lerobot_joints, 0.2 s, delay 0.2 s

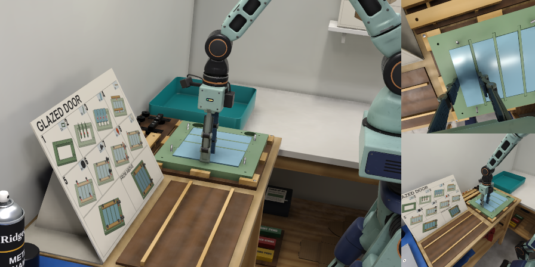R joints -1 34 4 113 -4 33 7, 477 32 890, 0 0 -100, 0 -100 0, 52. Torso joints 393. Base. Camera 198 1592 1534, 18 -92 -35, -97 -22 9
{"j1.pos": -1.0, "j2.pos": 34.2, "j3.pos": 3.6, "j4.pos": 113.2, "j5.pos": -3.8, "j6.pos": 32.7, "j7.pos": 7.2, "grip.pos": 38, "t1.pos": 393.0, "forward.pos": 0.0, "left.pos": 0.0, "turn_left.pos": 0.0}

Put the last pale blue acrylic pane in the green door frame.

{"j1.pos": -1.0, "j2.pos": 34.2, "j3.pos": 3.6, "j4.pos": 113.2, "j5.pos": -3.8, "j6.pos": 32.7, "j7.pos": 7.2, "grip.pos": 49, "t1.pos": 393.0, "forward.pos": 0.0, "left.pos": 0.0, "turn_left.pos": 0.0}
